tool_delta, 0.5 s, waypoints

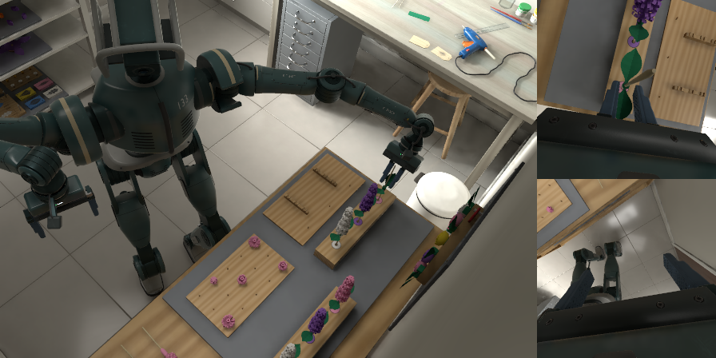R -374 984 553, 0 100 0, -86 0 -52, 110. L 476 1219 872, -32 86 -39, -77 0 64, 22. Base. Camera 1369, 7 82 58, 100 -8 0

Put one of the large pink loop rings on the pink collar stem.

R500500500 L501543464500500500523 B500500500
